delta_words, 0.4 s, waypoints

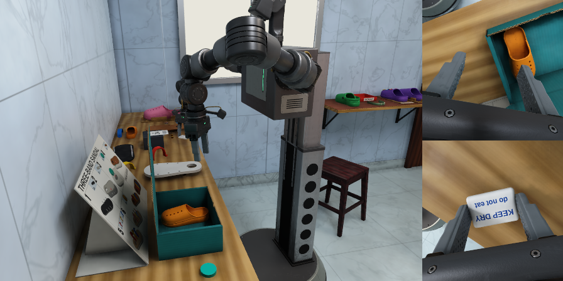R -167 557 1626, -11 97 -20, -87 0 49, 56. L -40 390 946, 10 99 -4, -36 0 -93, 64. Base. Camera 611, -1 34 94, 100 2 0

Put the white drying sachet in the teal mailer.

R left 14 up 78 near 33 cw 1 close 2 L right 0
